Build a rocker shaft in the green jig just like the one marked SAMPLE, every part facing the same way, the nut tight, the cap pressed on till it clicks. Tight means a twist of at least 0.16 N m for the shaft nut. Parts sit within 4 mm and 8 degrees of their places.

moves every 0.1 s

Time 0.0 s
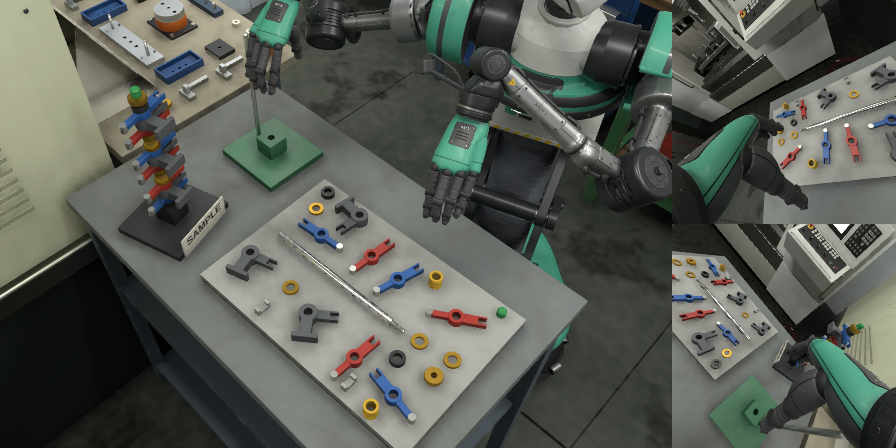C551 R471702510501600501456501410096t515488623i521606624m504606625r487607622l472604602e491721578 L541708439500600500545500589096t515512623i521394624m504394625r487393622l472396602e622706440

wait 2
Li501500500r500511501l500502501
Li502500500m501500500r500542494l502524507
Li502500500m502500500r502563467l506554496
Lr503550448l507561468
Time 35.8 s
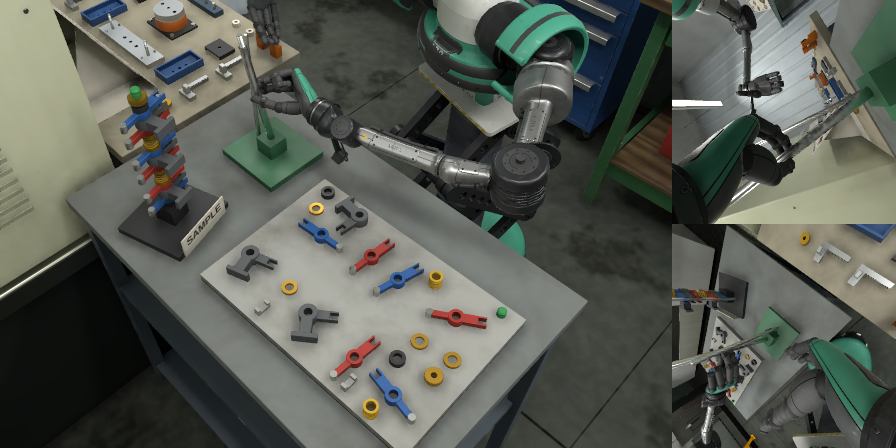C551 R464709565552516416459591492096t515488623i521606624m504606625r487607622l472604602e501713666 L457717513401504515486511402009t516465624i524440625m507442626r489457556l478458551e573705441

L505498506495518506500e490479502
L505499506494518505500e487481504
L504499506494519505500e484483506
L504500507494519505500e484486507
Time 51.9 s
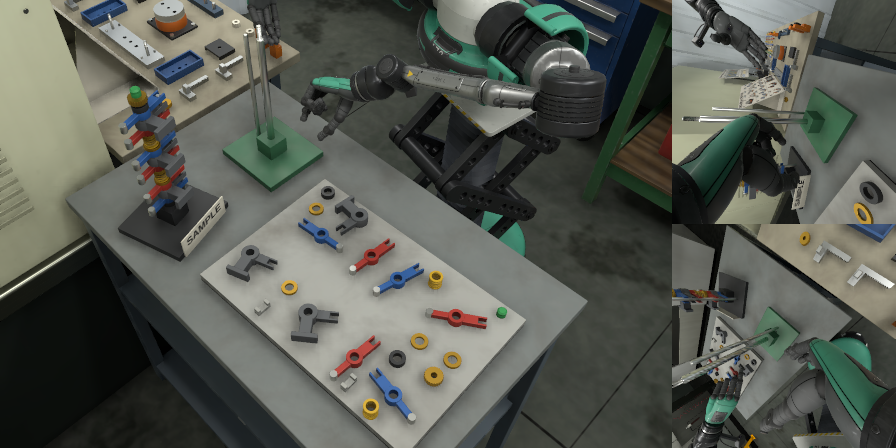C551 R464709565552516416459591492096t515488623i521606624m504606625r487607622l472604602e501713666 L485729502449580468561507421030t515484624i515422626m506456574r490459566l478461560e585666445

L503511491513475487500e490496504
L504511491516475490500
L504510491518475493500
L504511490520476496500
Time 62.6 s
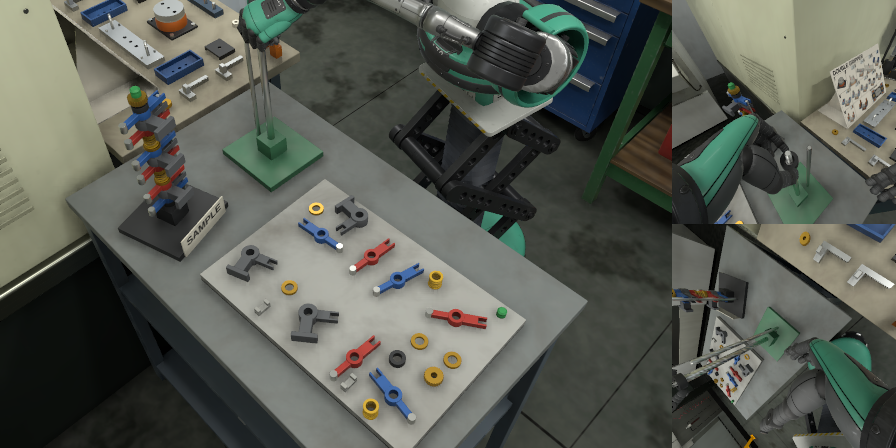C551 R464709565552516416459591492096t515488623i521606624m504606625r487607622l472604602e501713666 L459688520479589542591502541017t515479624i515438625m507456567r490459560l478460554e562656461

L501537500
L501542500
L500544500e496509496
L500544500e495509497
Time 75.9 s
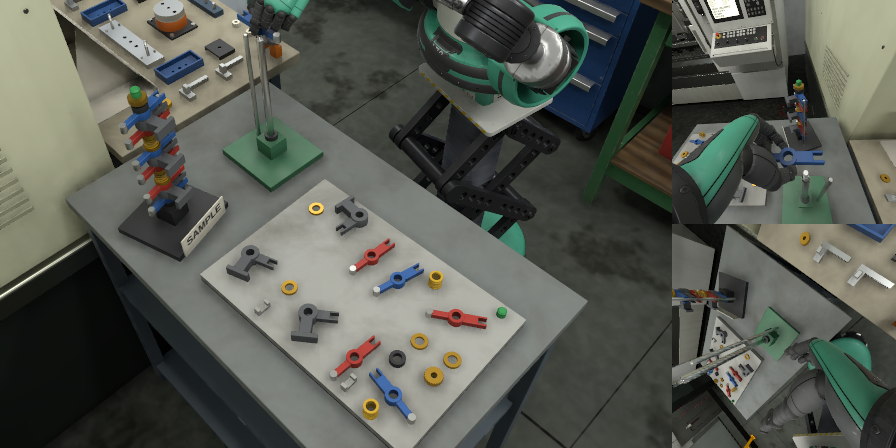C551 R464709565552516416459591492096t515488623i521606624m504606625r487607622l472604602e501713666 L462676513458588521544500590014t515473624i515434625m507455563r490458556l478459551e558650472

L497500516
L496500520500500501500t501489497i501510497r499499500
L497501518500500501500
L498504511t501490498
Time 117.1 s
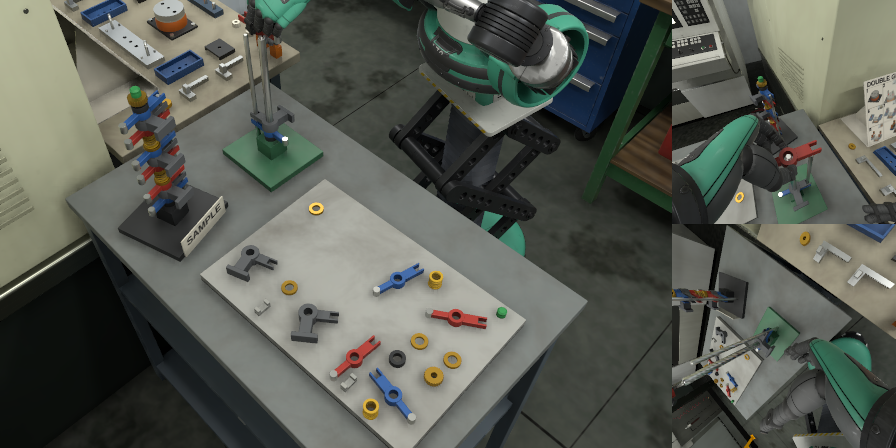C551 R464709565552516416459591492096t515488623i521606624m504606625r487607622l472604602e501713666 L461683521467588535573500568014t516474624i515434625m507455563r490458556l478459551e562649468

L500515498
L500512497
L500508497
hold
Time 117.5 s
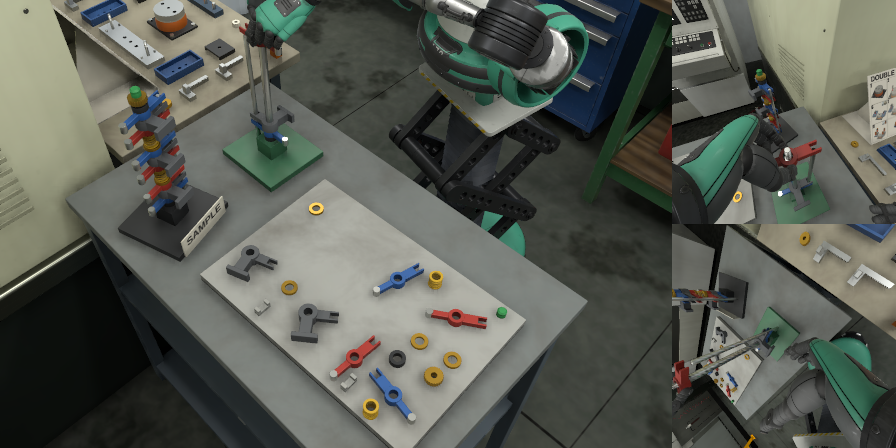C551 R464709565552516416459591492096t515488623i521606624m504606625r487607622l472604602e501713666 L461688520467588535573500568015t516474624i515434625m507455563r490458556l478459551e562650467

hold
hold
hold
hold
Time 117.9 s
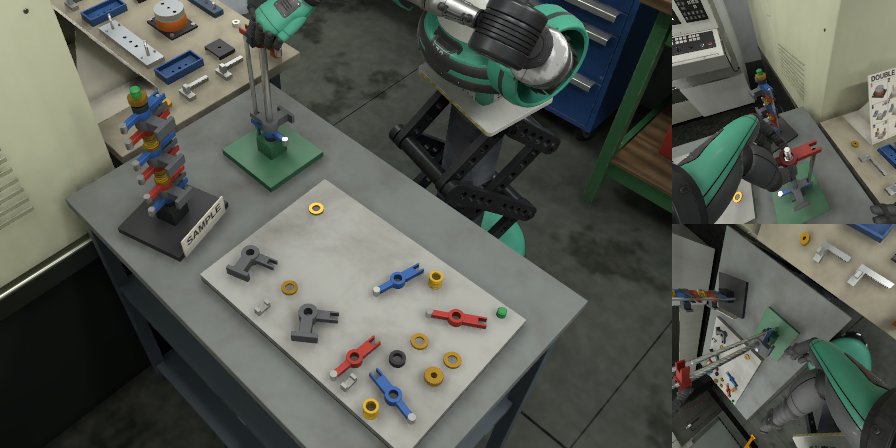C551 R464709565552516416459591492096t515488623i521606624m504606625r487607622l472604602e501713666 L461688520467588535573500568015t516474624i515434625m507455563r490458556l478459551e562650467

hold
L500502500500498500500t499491498
L500506500500497500500
L501515501
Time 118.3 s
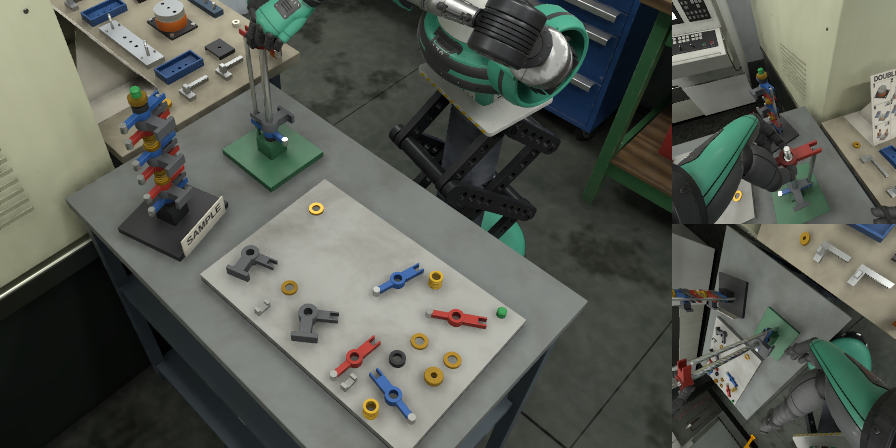C551 R464709565552516416459591492096t515488623i521606624m504606625r487607622l472604602e501713666 L460689520466588534571500570015t515474624i515434625m507455563r490458556l478459551e562650467

L501524501500499500500
L500533500e496505498
L500539500e494506499
L500542500e492509498
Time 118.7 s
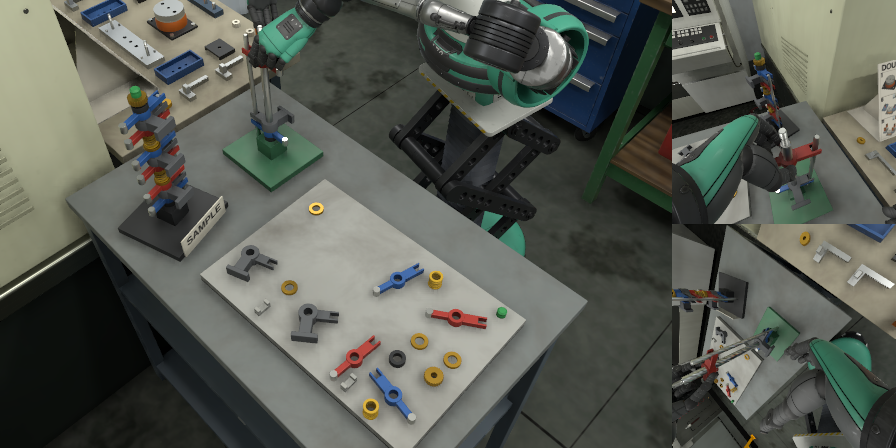C551 R464709565552516416459591492096t515488623i521606624m504606625r487607622l472604602e501713666 L460702520466588534571500571014t515474624i515434625m507455563r490458556l478459551e560652466

L500543500e491511497
L500542500500501500500e490511498
L501542501e489511499
L501542501
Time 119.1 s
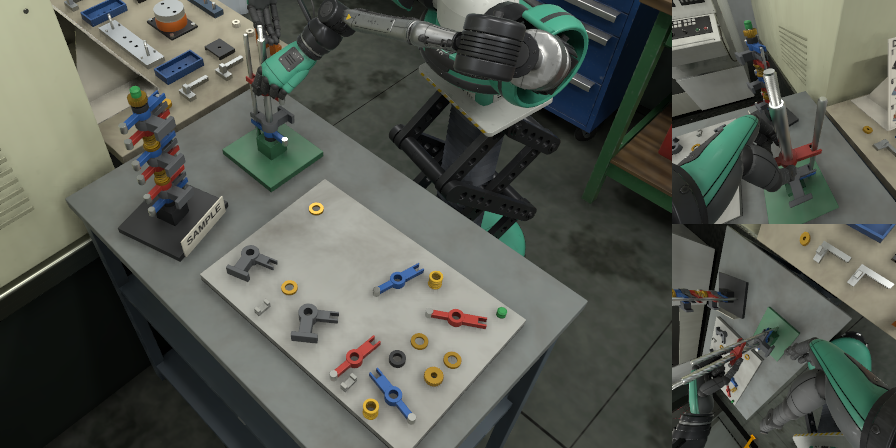C551 R464709565552516416459591492096t515488623i521606624m504606625r487607622l472604602e501713666 L460720520466588535571500570014t514474624i515434625m507455563r490458556l478459551e556657466

L501541501
L500534500
L500525500e492509501
L501517500
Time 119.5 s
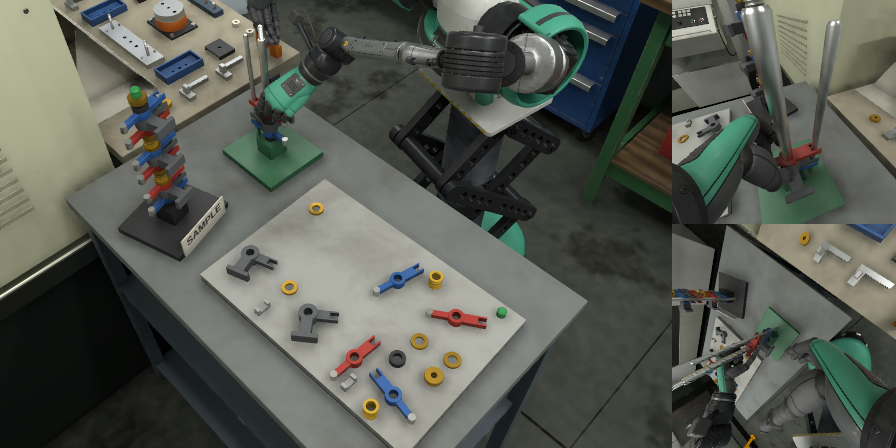C551 R464709565552516416459591492096t515488623i521606624m504606625r487607622l472604602e501713666 L460735521466588535571500570014t515474624i515434625m507455563r490458556l478459551e551663465

L501511500
L501506500
hold
hold
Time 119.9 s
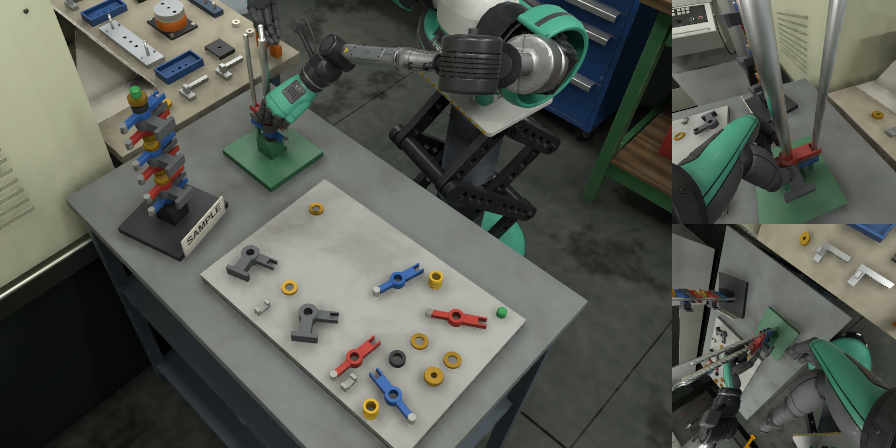C551 R464709565552516416459591492096t515488623i521606624m504606625r487607622l472604602e501713666 L460738521466587534571500570014t515474624i515434625m507455563r490458556l478459551e550664465

hold
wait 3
Lt501493498i501508498r499499500
Lt500502501i500496501m500501501
Lt500515502i499478502m500500502r500501502l500500501
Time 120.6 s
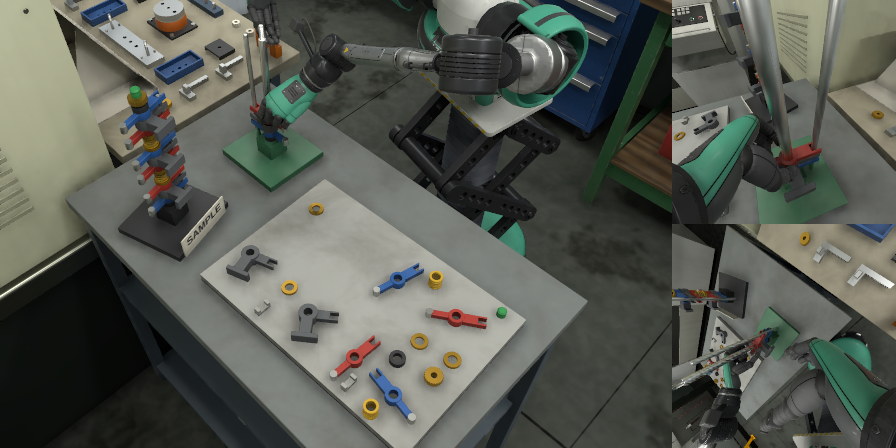C551 R464709565552516416459591492096t515488623i521606624m504606625r487607622l472604602e501713666 L460738521466588534571500570017t515475625i515431626m507455563r490457556l478459551e550664465

Lt500528501i499470500m500501506r500501504
Lt501531499i501468497m500503509r500501506l500501504
Lm499502508r500501504l501502507
Lt500513497m499500505l501501504
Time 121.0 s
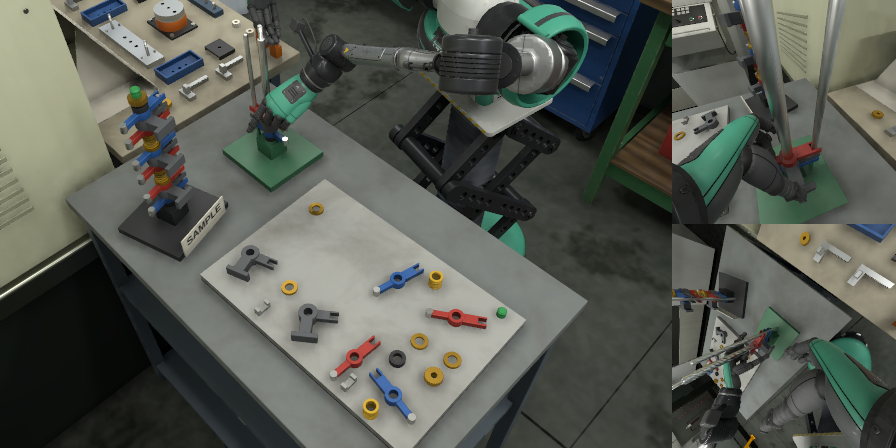C551 R464709565552516416459591492096t515488623i521606624m504606625r487607622l472604602e501713666 L460738521466588534571500570065t516507624i515396624m506458573r490459562l478460557e550664465

Lr500500502
Lm500499501r500500502l500500502
Lt500499500r500501504
L502494498t500489501i500506501
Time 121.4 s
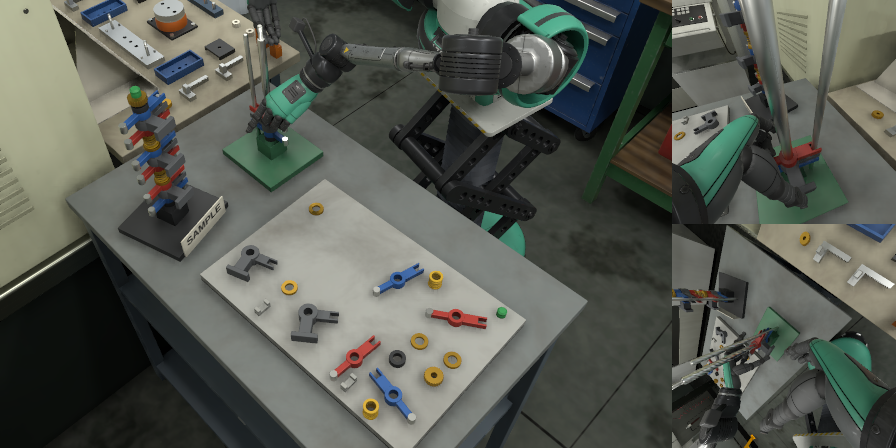C551 R464709565552516416459591492096t515488623i521606624m504606625r487607622l472604602e501713666 L460738521466588534571500570069t515510623i515395624m506457574r490460565l478461559e550664465

L506485494t500485501i500511502
L512480487t500485496i500512501
L520480480t500487489i500512494e528489484
L526486473500499500500t501488484i500511490e533491481
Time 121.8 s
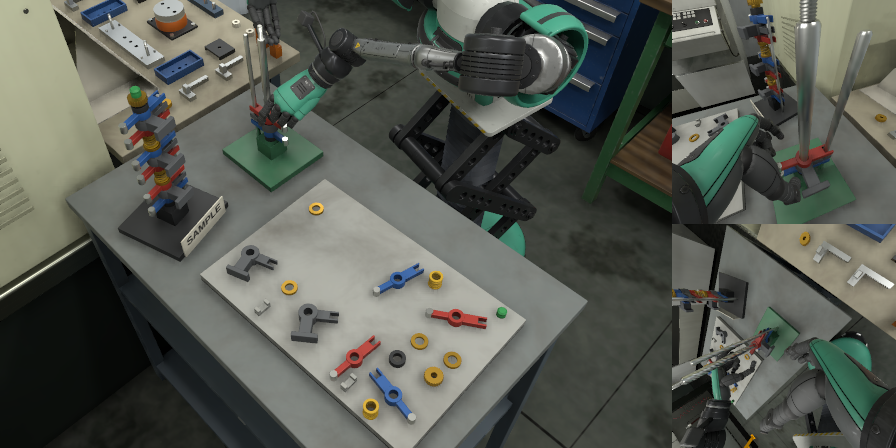C551 R464709565552516416459591492096t515488623i521606624m504606625r487607622l472604602e501713666 L466730514466587534571500570040t516490617i516413623m506456574r490460566l478461559e557661461

L529494468500497500500t500491487i500511484e535497479
L527508464499491500500i501510487e527504481
L522521463499485499500t500498499i500500501e515508487
L518529464499481499500t501491497i501506501m500500498r500500498l501500499e506518486
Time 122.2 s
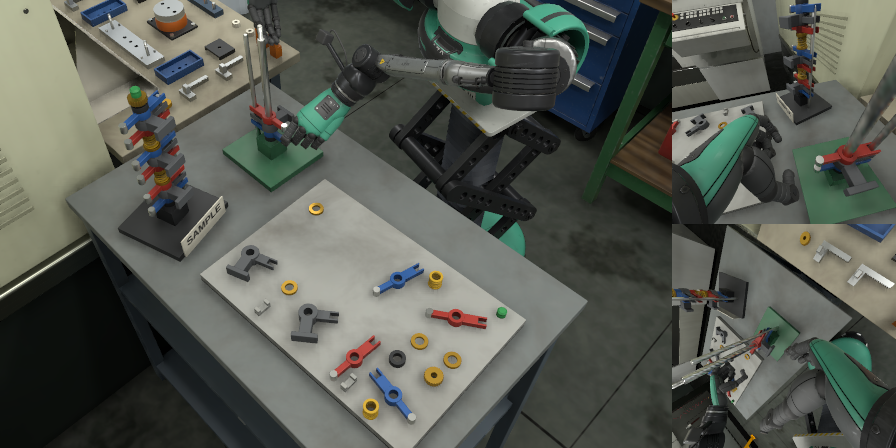C551 R464709565552516416459591492096t515488623i521606624m504606625r487607622l472604602e501712666 L477735499461588528560501580029t516483608i516421613m506456574r490460566l478461559e569661453

L516533464499480499500t501498499i500500499m501500500r500499500l501500500e502534481
L516533464499480500500t501494498i501507494m500500499r500500499l501500499e502538481
L516533464499480500500t500503501i499496497m500500501r500500501l500500501e502539484
L514528470499482500500t500501500i500501498e502536486
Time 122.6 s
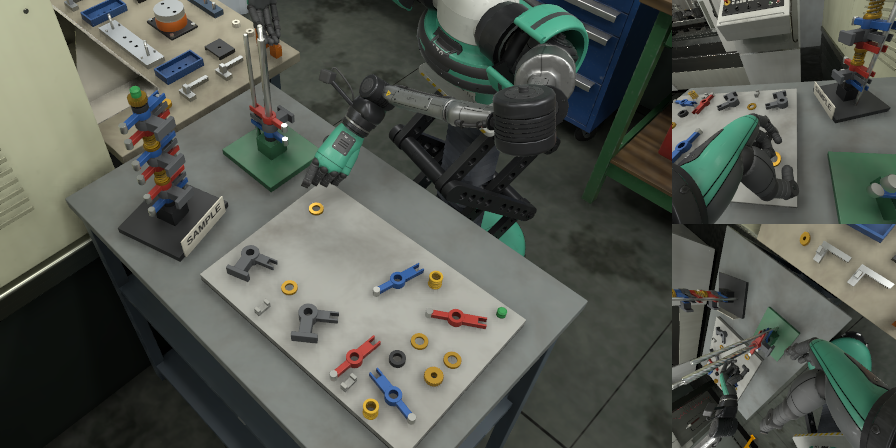C551 R464709565552516416459591492096t515488623i521606624m504606625r487607622l472604602e501713666 L483749484455588515535502594024t517479606i516424608m506456574r490460566l479461559e570676446

L511522477499486500500t500504500i500499499e502527492
L506513486499491500500e502514495
L502505494
hold
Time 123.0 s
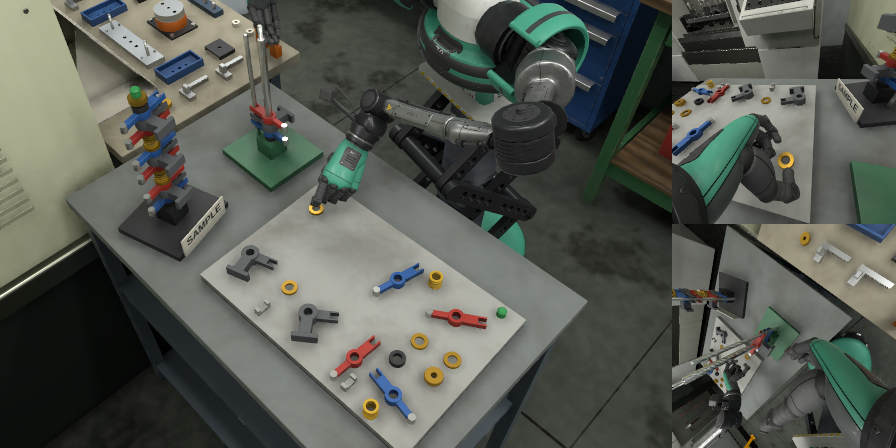C551 R464709565552516416459591492096t515488623i521606624m504606625r487607622l472604602e501712666 L485753478454588509524502597026t517482606i516425607m506456574r490460566l479461560e571683443

Lt499500500
hold
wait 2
L500508495
L499516491e502513497
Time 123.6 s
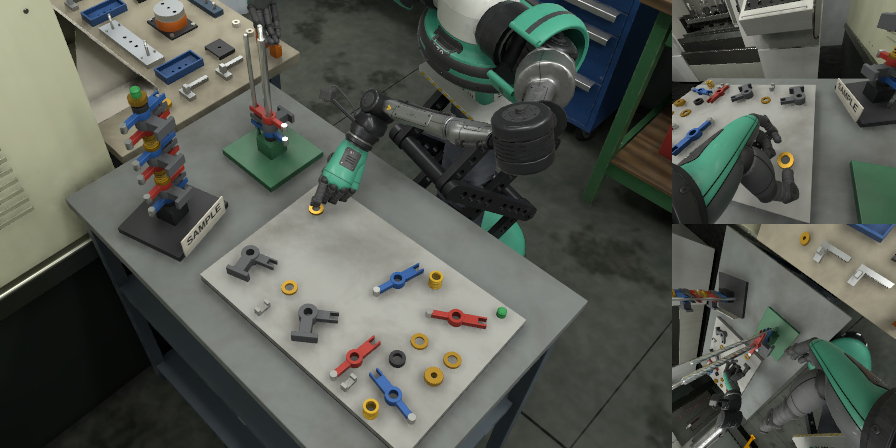C551 R464709565552516416459591492096t515488623i521606624m504606625r487607622l472604602e501712666 L485755478454588509524502597026t516482606i516425607m506456574r490460566l479461560e571684443

L499520491e501519497
L499519494e501518497
L500517498500500500500
L500514500
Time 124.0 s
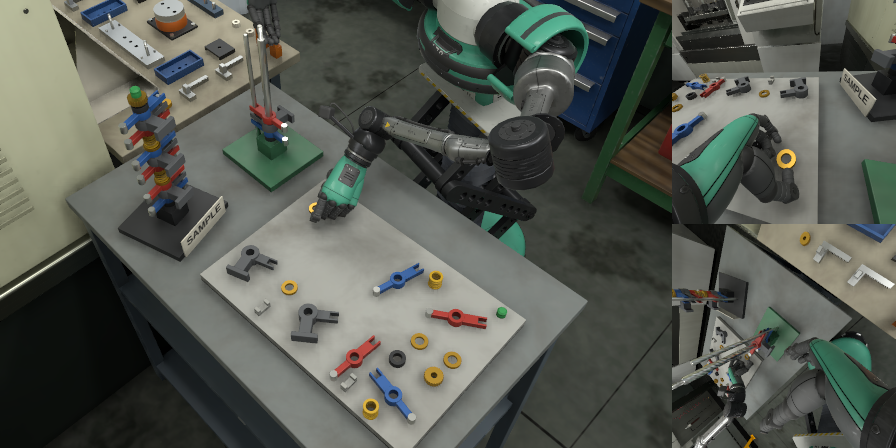C551 R464709565552516416459591492096t515488623i521606624m504606625r487607622l472604602e501712666 L485763475454588510524502597026t516482606i516425607m506456574r490460566l479461560e571691442

L500508500e500509499
L500503500
Lt501500500
hold
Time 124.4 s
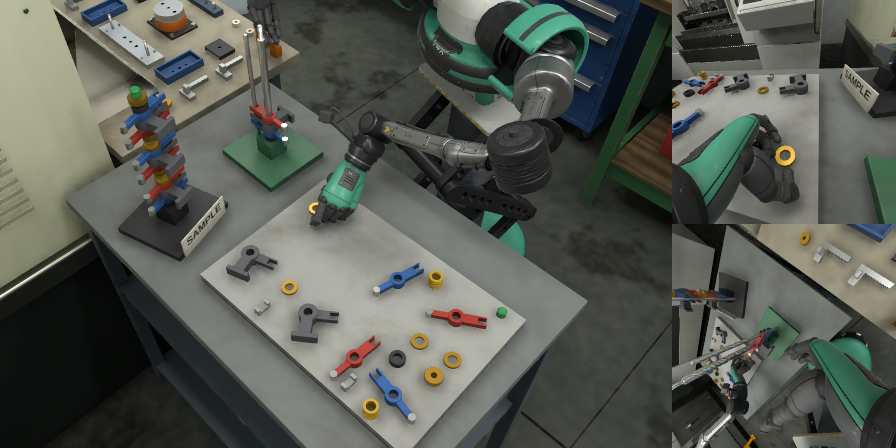C551 R464709565552516416459591492096t515488623i521606624m504606625r487607622l472604602e501713666 L485765475454588510524502597026t517482606i516425607m506456574r490460566l479461560e571693442

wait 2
Lt501501501
hold
Lt500501501
hold
Lt499497500i500502500
Lt500495500i501505500
hold
Li501505501
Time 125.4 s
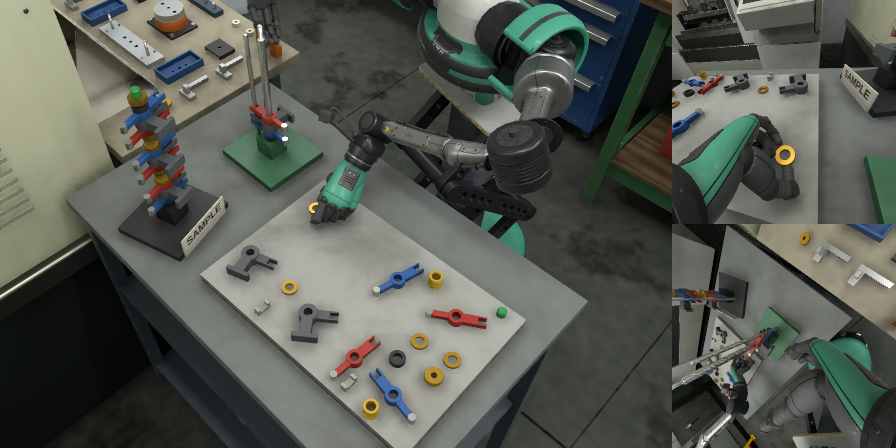C551 R464709565552516416459591492096t515488623i521606624m504606625r487607622l472604602e501713666 L485765475454588510525502597021t517479606i517429607m506456574r490460566l479461560e571693442

Li500504501
Li500505500
Lt498503500i500505500
Lt499500499i500501499
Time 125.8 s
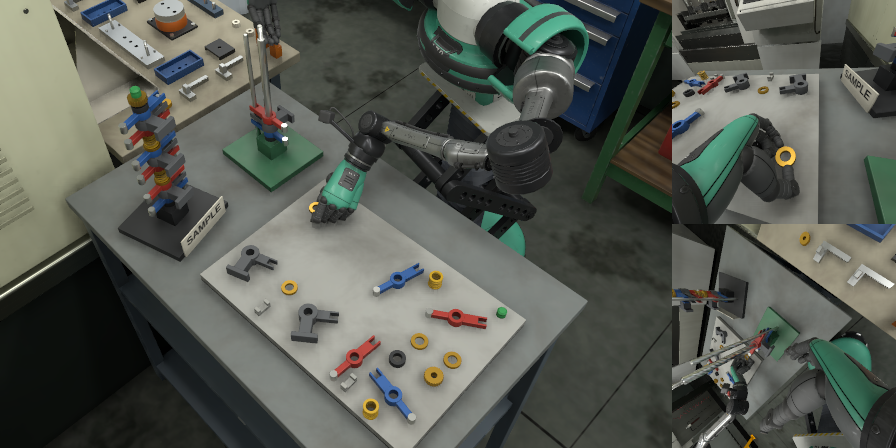C551 R464709565552516416459591492096t515488623i521606624m504606625r487607622l472604602e501713666 L484765475454588510524502597018t517479606i517435608m506456574r490460566l479461560e571693442

Lt499496499i500503498m500500499r500500499l500500499
Lm500500497r500500497l500500498
Ll500500497
Lt500497499i501504499m500500497r500500497
